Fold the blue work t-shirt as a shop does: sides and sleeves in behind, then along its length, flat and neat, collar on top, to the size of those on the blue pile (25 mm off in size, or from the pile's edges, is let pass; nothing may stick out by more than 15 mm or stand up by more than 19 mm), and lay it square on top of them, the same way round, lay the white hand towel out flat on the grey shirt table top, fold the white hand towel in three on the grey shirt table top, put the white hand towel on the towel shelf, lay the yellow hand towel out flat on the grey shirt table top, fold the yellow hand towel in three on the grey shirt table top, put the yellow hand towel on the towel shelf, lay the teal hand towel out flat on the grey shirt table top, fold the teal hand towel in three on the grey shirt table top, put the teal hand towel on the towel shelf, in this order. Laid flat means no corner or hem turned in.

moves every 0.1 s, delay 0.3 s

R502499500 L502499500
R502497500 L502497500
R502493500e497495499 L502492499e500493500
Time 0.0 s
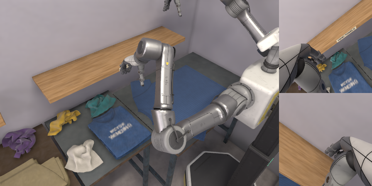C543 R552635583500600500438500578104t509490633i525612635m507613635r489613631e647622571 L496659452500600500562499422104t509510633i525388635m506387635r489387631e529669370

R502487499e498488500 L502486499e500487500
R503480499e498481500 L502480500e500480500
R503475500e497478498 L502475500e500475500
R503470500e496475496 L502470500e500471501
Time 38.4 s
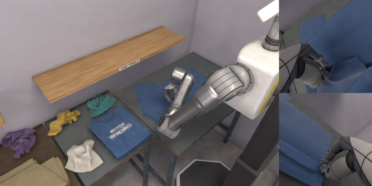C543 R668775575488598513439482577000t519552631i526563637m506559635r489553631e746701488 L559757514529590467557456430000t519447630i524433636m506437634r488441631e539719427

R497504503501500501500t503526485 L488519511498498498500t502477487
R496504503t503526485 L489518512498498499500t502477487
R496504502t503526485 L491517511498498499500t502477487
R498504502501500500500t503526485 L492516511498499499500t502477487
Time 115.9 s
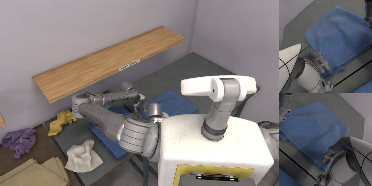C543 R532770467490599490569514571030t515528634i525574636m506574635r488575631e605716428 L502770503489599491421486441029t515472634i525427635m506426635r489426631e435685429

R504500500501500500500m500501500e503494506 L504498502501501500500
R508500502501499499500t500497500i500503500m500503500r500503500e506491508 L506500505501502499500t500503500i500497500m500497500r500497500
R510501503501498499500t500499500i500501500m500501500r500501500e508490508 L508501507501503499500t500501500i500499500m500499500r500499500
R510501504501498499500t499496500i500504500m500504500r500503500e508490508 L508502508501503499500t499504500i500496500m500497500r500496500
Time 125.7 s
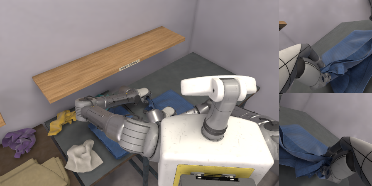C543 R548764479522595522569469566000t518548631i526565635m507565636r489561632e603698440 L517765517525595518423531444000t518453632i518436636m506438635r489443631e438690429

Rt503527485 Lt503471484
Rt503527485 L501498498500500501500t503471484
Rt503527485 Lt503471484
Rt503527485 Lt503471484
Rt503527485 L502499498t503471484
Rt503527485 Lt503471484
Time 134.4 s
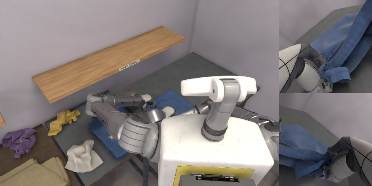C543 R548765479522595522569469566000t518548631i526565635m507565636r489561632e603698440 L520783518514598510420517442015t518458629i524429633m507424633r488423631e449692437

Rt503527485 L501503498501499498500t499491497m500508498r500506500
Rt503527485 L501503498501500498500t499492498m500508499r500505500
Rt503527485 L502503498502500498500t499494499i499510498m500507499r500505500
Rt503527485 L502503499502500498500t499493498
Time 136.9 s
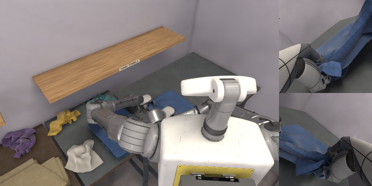C543 R548765479522595522569469566000t518548631i526565635m507565636r489561632e603698440 L523782520528594520423534445004t518455631i523435635m506435635r488438632e449700432

Rt503527485 L499487498500499501500t503473486i499522491r501503499e496483507
Rt503527485 L499484497t503473486e495478509
Rt503527485 L499482497500500501500t503472486e496479508
Rt503527485 L499483497t503472486m500513495e496483505
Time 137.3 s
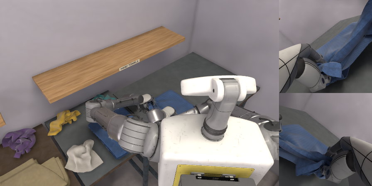C543 R548765479522595522569469566000t518548631i526565635m507565636r489561632e603698440 L522780520527594520424533445003t518455631i526435635m506435635r488439632e447696434

Rt503527485 L500483497499500501500t503472486r500503500e496486504
Rt503527485 L499484497t503471485i494521491m499514494
Rt503527485 L501484496t503471486r500504499
Rt503527485 L500483496t503471485
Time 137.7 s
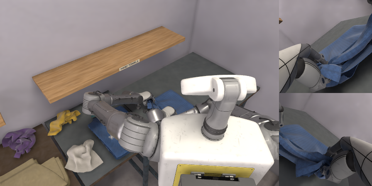C543 R548765479522595522569469566000t518548631i526565635m507565636r489561632e603698440 L521774520526595519423532445003t518455632i527436635m507435636r489439632e445687436

Rt503527485 L500485495500500501500t503471485i498522491
Rt503527485 L500486495t503471485
Rt503527485 L501488496t503471485
Rt503527485 L501491497500500500500t503470485
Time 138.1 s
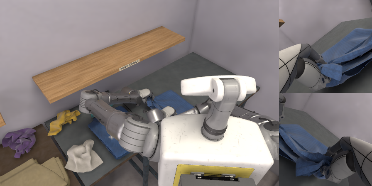C543 R548765479522595522569469566000t518548631i526565635m507565636r489561632e603698440 L520768520525595519423531444003t518455632i523436635m506436636r489441632e442685435

Rt503527485 L502494497t503470485
Rt503527485 Lt503470485i498523491m500513494
Rt503527485 Lt503470484i498523490
Rt503527485 Lt503470484m500514494r500503499
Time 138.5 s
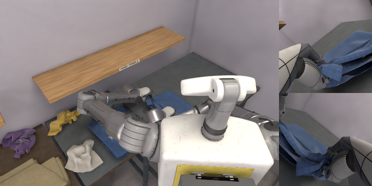C543 R548765479522595522569469566000t518548631i526565635m507565636r489561632e603698440 L520765519525595518423531445003t518455632i524436636m506436636r489441632e440684434

Rt503527485 Lt504469484i493521491
Rt503527485 Lt504468484i491519492
Rt503527485 Lt504467484m499516493
Rt503527485 L503498496t504467483i492520491r500503500
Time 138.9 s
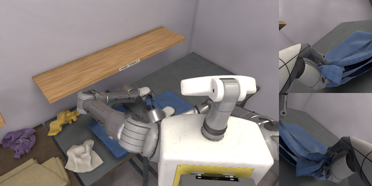C543 R548765479522595522569469566000t518548631i526565635m507565636r489561632e603698440 L520764519525595518423531444003t518456633i531440635m507435637r489442632e440684434

Rt503527485 L503498496t504467483i497523490
Rt503527485 Lt504467483
Rt503527485 Lt504467483
Rt503527485 Lt504467483
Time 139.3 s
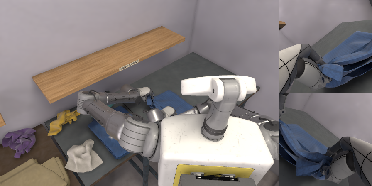C543 R548765479522595522569469566000t518548631i526565635m507565636r489561632e603698440 L520764519525595518423531445002t518456633i522437636m507437636r489444632e440685433

Rt503527485 Lt504467483
Rt503527485 Lt504467483
R501498499t503527485 Lt504467483
R501497499t503527485 L502497497t504467483
R501496499t503527485e499494502 L502495498t504467483
R502494499t503527485e500491504 L502493499t504467483
R503491500t503527485e501489506 L502491500499500501500t504467483
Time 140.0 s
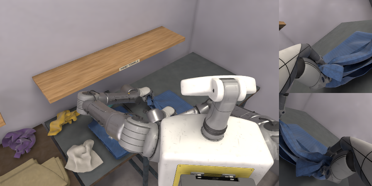C543 R548764479522595522569469566000t518548631i526565635m507565636r489561632e603698440 L520764519525595518423531445003t518456633i523438636m507437636r489444632e440685433

R503488501499500501500t503527485e502487507 L503489500t504467483
R503486501t503527485e503485507 L504485500t504467483
R505485501499500501500t503527485e504484507 L504484498500500501500t504467483
R506483502t503527485e505483508 L504482497t504467483
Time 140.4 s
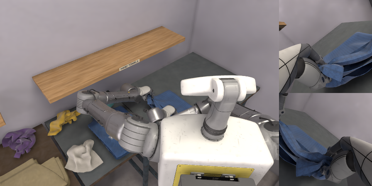C543 R549761480521595522569470566000t518548631i526565635m507565636r489561632e604694442 L520761520524595517423530444003t518456633i523438636m507437636r489444632e440683434

R505480503499500501500t503527485e505481508 L504479498499500501500t504467483
R505479504t503527485e505480508 L505479499499500501500t504467483
R506478504499500501500t503527485e506480508 L506478501t504467483
R507479503t503527485e507482507 L506480501499500501500t504467483
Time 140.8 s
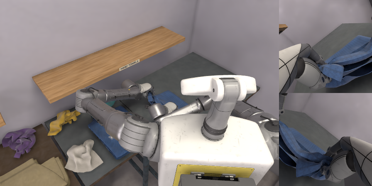C543 R550755481520596521569471566000t518548631i526565635m507565636r489561632e606687445 L521755520523596517422529444003t518456633i523438636m507437636r489444632e438680434

R507479503498500501500t503527485e507482506 L505478501499500501500t504467483
R507479503t503527485e507482505 L504478500t504467483
R507479503t503527485e505478506 L504478499500500501500t504467483
R506479502499500501500t503527485e503473507 L506479499499500502500t504467483
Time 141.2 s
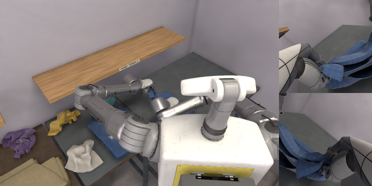C543 R552747483519596519569473567000t518548631i526565635m507565636r489561632e610679448 L523747521522596515422527444003t518456633i523438636m507437636r489444632e438676435

R506479502t503527485e503469506 L506480499t504467483
R507479502499500501500t503527485e503467505 L505480499t504467483
R507479502499500501500t503527485e503466504 L505479499499499501500t504467483
R508480501498500501500t503527485e504466504 L504480499499499502500t504467483e503493504
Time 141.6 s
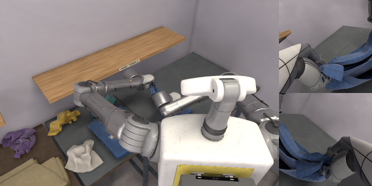C543 R555738484517597518570475567000t518548631i526565635m507565636r489561632e612669451 L524739521520597514421525443003t518456633i523438636m507437636r489444632e438671436

R507480501497499502500t503527485e504465503 L505479500499498502500t504467483
R507480501497498502500t503527485e506465501 L506479500498498502500t504467483e503500503
R507477501498498502500t503527485e508469500 L507477499498498503500t504467483e506487507
R509477501498498502500t503527485e512476499 L508477498498498503500t504467483
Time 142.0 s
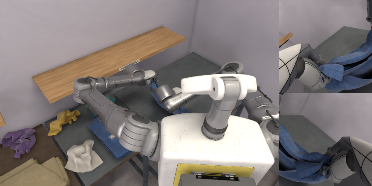C543 R557731485515597516570478568000t518548631i526565635m507565636r489561632e614655452 L526731521518597514422523442003t518456633i523438636m507437636r489444632e438668437

R510479500498498502500t503527485 L509479497498498502500t504467483
R510479499497497502500t503527485 L509481496498498502500t504467483
R510478499497498502500t503527485 L507480497498498503500t504467483
R510480498498498502500t503527485 L507480497498498503500t504467483
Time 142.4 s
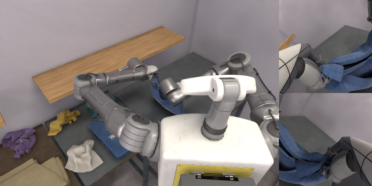C543 R560722486512598514568482571000t518548631i526565635m507565636r489561632e619644452 L528722521514598511423518439003t517456633i523438636m507437636r489444632e439663439

R509480499498498502500t503527485m499487494 L509479496498498502500t504467483
R510481499498498501500t503527485 L509479495499498502500t504466483
R511482499498498502500t503527485 L507480495499498502500t504466483
R511483499497497502500t503527485e517487496 L506481494498497503500t504466482r500502499
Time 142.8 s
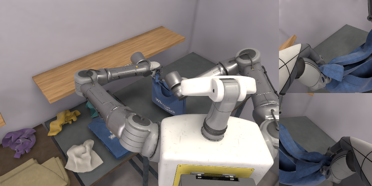C543 R564714486509599511566486574000t518548631i526565635m506565636r489561632e626638451 L531715520511599509424514436003t517456633i523438636m507438636r489444632e441658440

R511483499497495502500t503527485 L506482493497496503500t504466482i498523489
R512483499497494502500t503527485 L507483491497494503500t504466482
R514485498497493502500t503527485 L506484490497493503500t504466482i495523490m499515493
R514485498497492502500t503527485 L506484490497494503500t504465482i491519492
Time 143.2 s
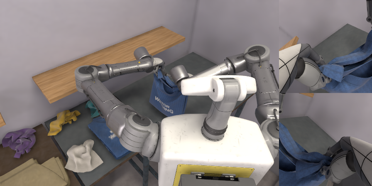C543 R568707486506600508563490577000t518548631i526565635m506564636r489561632e633633449 L533707518507600506427509433002t517456633i526438636m507437636r489444632e442653442

R513486497497492502500t503527485 L506485489498494502500t504465482m498516493r500503499
R512488497497493502500t503527485 L505488489498495502500t505464482i492520491
R511491497497495502500t503527485 L504491489498496502500t504465482i496523490
R509493498498496502500t503527485 L503492491498496502500t505464482
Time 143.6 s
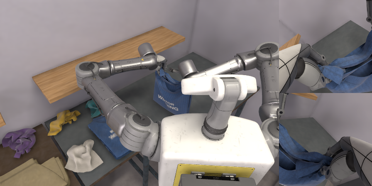C543 R572702485502600504555495584000t518548631i526565635m506564636r489561632e643629446 L535701515503600503433504426002t517457634i525439636m507438637r489445632e443650442

R507493499498496501500t503527485 L503493493498497502500t505464481m500516492
R505494499499497501500t503527485 L502495495499498501500t505464481i495522489
R504496499t503527485 L501497496t505463481
Rt503527485 L501497497500499500500t505463481
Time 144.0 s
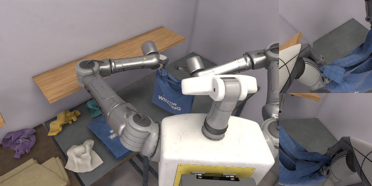C543 R576699484500600501549499587000t518548631i526565635m506564636r489560632e649627443 L536698511500600500437500422002t517457634i525440636m506438637r489446631e444647443

Rt503527485 Lt505463481
Rt503527485 Lt505463481
Rt503527485 Lt505463481
R501499499500499500500t503527485 Lt505463481
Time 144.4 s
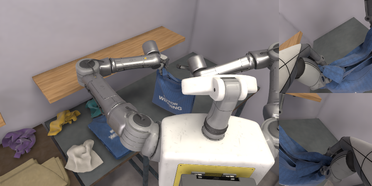C543 R577698485499600500548500588000t518548631i526565635m506564636r489560632e651627443 L536698511500600500438500421002t517457634i526440636m508438637r489446631e444647443

Rt503527485 Lt505463481
Rt503527485 L500499499t505463481
Rt503527485 L499499499t505463481
Rt503527485 Lt505463481
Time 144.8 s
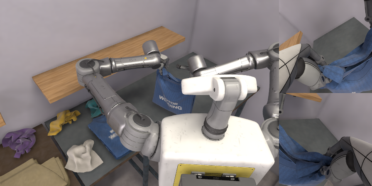C543 R577698485500600500547500588000t518548631i526565635m506564636r489560632e651627442 L536698511500600500438500421002t517457634i526440636m508438637r489446631e444647443

Rt503527485 L500499499t505463481r500501500
Rt503527485 Lt505463481
Rt503527485 Lt505463481
Rt503527485 Lt505463481
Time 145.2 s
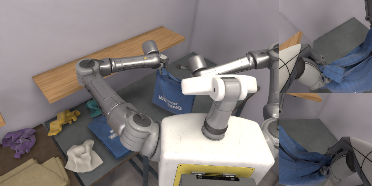C543 R577698485500600500547500588000t518548631i526565635m506564636r489560632e651627442 L536698511500600500438500421002t517457634i526440636m508438637r489446631e444647443

Rt503527485 Lt505463481
Rt503527485 Lt505463481
Rt503527485 Lt505463481
Rt503527485 Lt505463481
R501498497t503527485 L501498498t505463481
R501498496t503527485 L501498496t505463481
R502498494499498500500t503527485 L502498492499499501500t505463481
R504497491498497500500t503527485 L502497488499497501500t505463481
R506496487498496501500t503527485 L502496484499496501500t505463481e501494500
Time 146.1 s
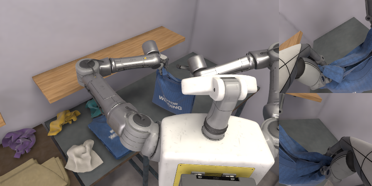C543 R577698484499600500547500588000t518548631i526565635m506564636r489560632e651627442 L536698511500600500438500421002t517457634i526440636m508438637r489447632e444647443

R507496485498495501500t503527485 L503495481498495501500t505463481
R507497484498494501500t503527485e513496492 L504495478498495501500t505463481
R508497484498494501500t503527485 L504497476498495502500t505463481
R507497484497493501500t503527485 L503497476498495502500t505463481
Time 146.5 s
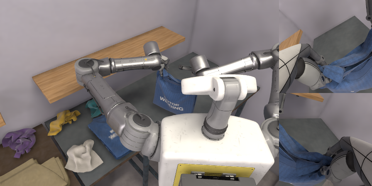C543 R578697480499600498542502591000t518548631i526565635m506564636r489560632e655626440 L537697505499600498443498418002t517457634i526440636m508438637r489447632e443645442

R507497485497493501500t503527485 L503496476497494502500t505463481
R507498486497494501500t503527485 L502496476497494501500t505463481
R506497486497494501500t503527485 L501496476497495501500t505463481
R506496488497493501500t503527485 L500496476498495502500t505463481
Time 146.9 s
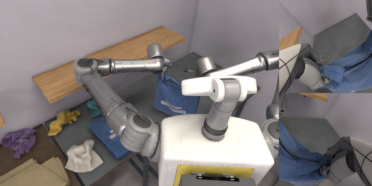C543 R581696474498600494534506594000t518548631i526565635m506564636r489560632e661625437 L537696495497600495449494414002t517457634i526440636m508438637r489447632e442644441

R506497489498493501500t503527485 L501497475497494502500t505463481
R507498489497492501500t503527485 L502498476497493502500t505463481
R508498490496491500500t503527485 L503498476497493501500t505463481e505493502
R508498491496491500500t503527485 L503498476496492501500t505463481
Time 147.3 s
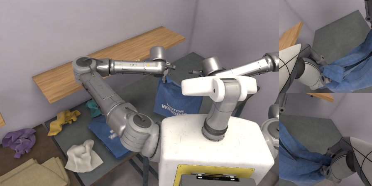C543 R583695469497600491525510596000t518548631i526565635m506564636r489560632e666624433 L538695486496600491456490411002t517457634i526440636m508438637r489447632e442642441

R507498491496491501500t503527485 L503498477496491501500t505463481
R506497491496490501500t503527485 L502498477496492502500t505463481
R506498492496490500500t503527485 L502497478496492502500t505463481
R505499494497491500500t503527485 L502497479496492501500t505463481
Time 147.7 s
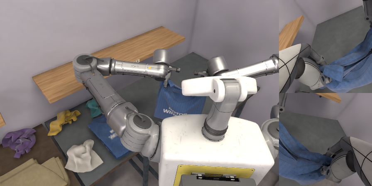C543 R586695465498599485512515598000t518548631i526565635m506564636r489560632e672624429 L539695476496599486467486407002t517457634i526440636m508438637r489447632e443640441

R504499495497492500500t503527485 L502499481497493501500t505463481
R502499496498494501500t503527485 L502499485498495501500t505463481
R501498497499496500500t503527485e502497498 L502499489498497501500t505463481
R501499498499498500500t503527485 L501499493t505463481
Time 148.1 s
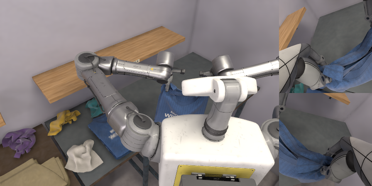C543 R588694462500598480499520598000t518548631i526565635m506564636r489560632e676624426 L539694468496598481478481404002t517457634i526441636m508438637r489447632e445638442

Rt503527485 Lt505463481
Rt503527485 Lt505463481
Rt503527485 Lt505463481
Rt503527485 Lt505463481
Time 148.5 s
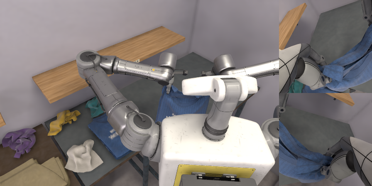C543 R589694462501598479495521598000t518548631i526565635m506564636r489560632e676623425 L540694465496598479481479404002t517457634i526441636m508438637r489447632e446637443

Rt503527485 Lt505463481
Rt503527485 Lt505463481
Rt503527485 Lt505463481 B500499504
Rt503527485 Lt505463481 B500498513
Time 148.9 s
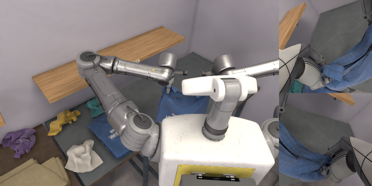C543 R589694462501598479495521598000t518548631i526565635m506564636r489560632e676623425 L540694465496598479481479404002t517457634i526441636m508438637r489447632e446637443

Rt503527485 Lt505463481 B500496525
Rt503527485 L499499499t505463481 B500494537
Rt503527485 L499499499500499500500t505463481 B500493549
Rt503527485 Lt505463481 B500491559
